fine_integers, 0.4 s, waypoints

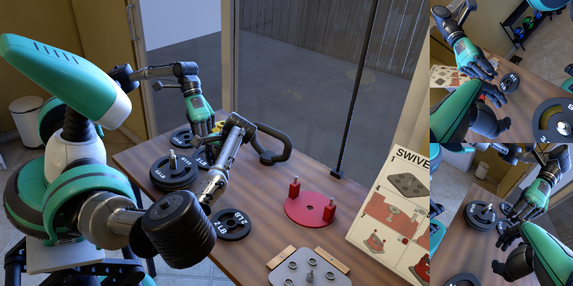R 430 -103 184, -1 6 -100, 3 100 6, 24, tips 15 27 124, 23 66 125, 6 67 125, -10 40 66, -21 39 59. L 435 42 188, 1 -5 -100, 2 100 -5, 25, tips 15 -27 124, 24 -67 125, 6 -67 126, -10 -41 66, -21 -39 60. Base. Camera 113 -829 803, 33 76 -56, 91 -42 -3
42984,-10277,18405,-543,-31306,-969,2403,1522,2732,12385,2339,6619,12514,639,6650,12477,-1025,4004,6595,-2115,3929,5937,43477,4177,18773,305,31300,-797,2465,1481,-2729,12419,2371,-6678,12545,609,-6711,12551,-1001,-4067,6605,-2100,-3950,5960,0,0,0

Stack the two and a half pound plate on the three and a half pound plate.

42984,-10275,18407,-544,-31305,-969,2400,1510,2711,12386,2336,6619,12541,638,6603,12514,-1035,4013,6539,-2080,3933,5937,44377,8599,17127,-185,31301,-649,5368,1471,-1149,12424,2373,-8227,12548,611,-8240,12553,-1004,-4065,6616,-2073,-3953,5966,10,10,-4
